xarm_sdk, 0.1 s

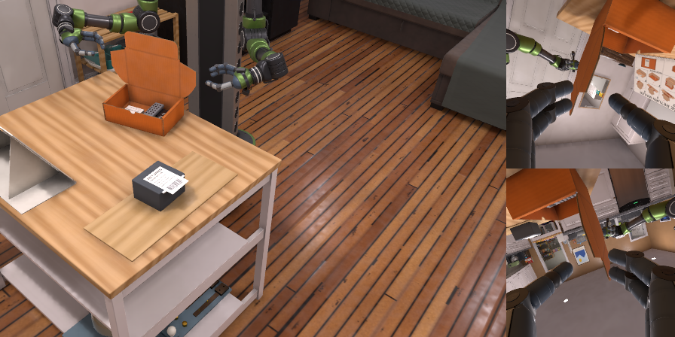R 442 -300 194, 21 96 -16, -94 24 24, 40, tips 0 -29 145, 12 28 147, -12 28 147. L 497 183 191, -1 -99 -17, 97 3 -24, 40, tips 0 29 145, 12 -28 146, -12 -28 146. Base. Camera 1998 660 1051, -76 -15 -63, -24 97 6
right.set_servo_cartesian([442.3, -300.2, 194.5, 124.2, 73.3, -159.1])
right.set_gripper_position(270)
right.move_thumb(0.0, -29.0, 145.3)
right.move_index(11.5, 28.2, 146.9)
right.move_middle(-11.5, 28.0, 147.0)
left.set_servo_cartesian([496.6, 182.6, 191.3, -125.1, 72.8, 145.4])
left.set_gripper_position(271)
left.move_thumb(0.0, 29.3, 145.0)
left.move_index(11.5, -27.8, 146.5)
left.move_middle(-11.5, -28.2, 146.3)
base.move(0.0, 0.0, 0.0)

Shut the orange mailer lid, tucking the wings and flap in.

right.set_servo_cartesian([441.6, -299.9, 191.2, 125.3, 73.1, -158.2])
right.set_gripper_position(267)
right.move_thumb(0.0, -28.7, 145.4)
right.move_index(11.5, 28.1, 147.0)
left.set_servo_cartesian([496.8, 182.3, 191.0, -125.1, 72.8, 145.4])
left.set_gripper_position(269)
left.move_thumb(0.0, 29.6, 145.1)
left.move_index(11.5, -27.3, 146.2)
left.move_middle(-11.5, -27.9, 146.3)
base.move(0.0, 0.1, 0.0)
